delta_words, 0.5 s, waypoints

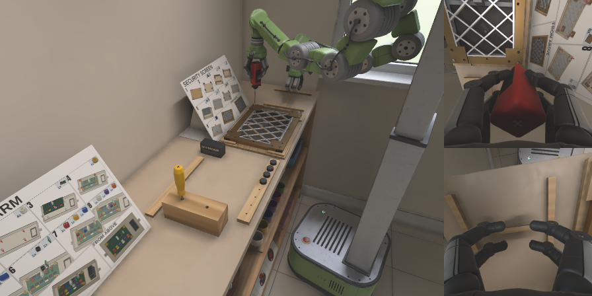R 373 606 1424, 0 100 0, -53 0 -85, 36, tips 18 -26 131, 18 26 131, -18 26 131, -18 -26 131. L 155 482 1338, 0 100 0, -90 0 43, 20, tips 19 18 145, 18 -18 144, -18 -17 145, -18 18 144. Base. Camera 676, -2 56 83, 100 3 0

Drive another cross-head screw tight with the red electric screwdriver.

R right 1 tipaway 0 open 1t500500501i500500500m500500500r500500500 L right 1 down 8 tipaway 0 close 15t498478489i503532483m503532482r503469483 B500500500
